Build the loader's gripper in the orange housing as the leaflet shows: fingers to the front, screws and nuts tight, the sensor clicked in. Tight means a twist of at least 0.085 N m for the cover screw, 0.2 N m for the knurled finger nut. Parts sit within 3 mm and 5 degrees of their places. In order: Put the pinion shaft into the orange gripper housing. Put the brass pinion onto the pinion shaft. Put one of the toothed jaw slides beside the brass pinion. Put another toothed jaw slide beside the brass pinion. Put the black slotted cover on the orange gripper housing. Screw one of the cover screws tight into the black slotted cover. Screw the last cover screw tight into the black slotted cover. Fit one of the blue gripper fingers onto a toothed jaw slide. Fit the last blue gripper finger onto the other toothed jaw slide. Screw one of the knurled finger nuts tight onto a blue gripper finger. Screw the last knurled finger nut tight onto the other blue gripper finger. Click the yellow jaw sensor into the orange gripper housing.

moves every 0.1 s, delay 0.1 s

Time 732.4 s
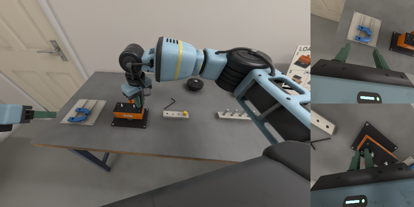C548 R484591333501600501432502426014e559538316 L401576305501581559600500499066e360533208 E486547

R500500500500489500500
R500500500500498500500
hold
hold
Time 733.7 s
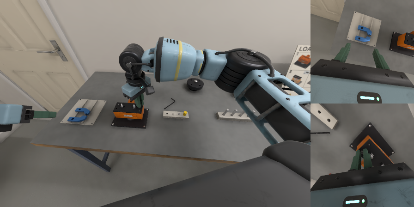C548 R484591333501600501430502429009e559539316 L401576305501581559600500499066e360533208 E486547

R500500500500553500500
R500500500500553500500
R500500500500554500500
R500500500500554500500
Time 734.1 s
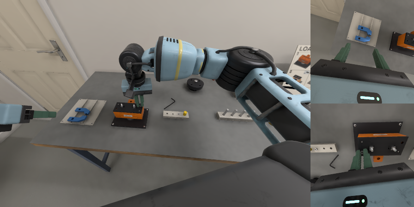C548 R484591333501600501400501499009e559538315 L401575305501581559600500499066e360533208 E486547

R500501500500553500500e501494499
R499501500500553500500
R499501500500554500500
R499501500500554500500
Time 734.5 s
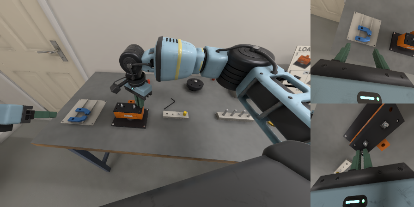C548 R484592333501600501437500577009e558536316 L401576306501581559600500499066e360533208 E486547

R499501500500553500500
R499501500500549500500
R499501500500531500500
R499501500500512500500
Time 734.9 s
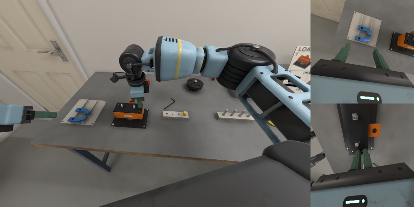C548 R485592333501600501504499600009e558536315 L401576306501581559600500499066e360533208 E486547

hold
hold
R499501500500521501500
R499501500500543501500
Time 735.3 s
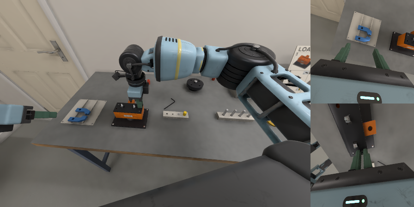C548 R485592333502600501513499599009e559536315 L401576306501581559600500499066e360533208 E486547

R499501500500552500500
R499501500500553500500e500493499
R499501500500554500500
R499501500500554500500
